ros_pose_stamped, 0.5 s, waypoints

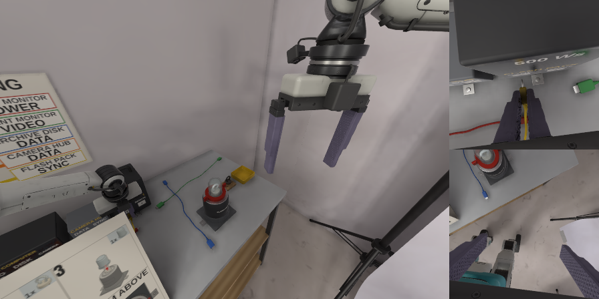R 387 -211 1210, 0 0 -100, 0 -100 0, 128. L 600 309 850, 22 16 -96, 59 -81 0, 11. Base. Camera 159 -14 1394, 85 -13 -51, -16 -99 0
right_pose: {position: {x: 0.3866, y: -0.2111, z: 1.2098}, orientation: {x: -1.000, y: 0.000, z: 0.000, w: 0.000}}
right_gripper: {position: 0.1280}
left_pose: {position: {x: 0.6000, y: 0.3090, z: 0.8495}, orientation: {x: -0.942, y: -0.307, z: -0.132, w: 0.042}}
left_gripper: {position: 0.0107}
base: {forward: 0.0000, left: 0.0000, turn_left: 0.000}

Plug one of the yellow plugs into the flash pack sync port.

left_pose: {position: {x: 0.6166, y: 0.3211, z: 0.8493}, orientation: {x: -0.941, y: -0.307, z: -0.133, w: 0.042}}
left_gripper: {position: 0.0000}
base: {forward: -0.0003, left: 0.0001, turn_left: 0.000}
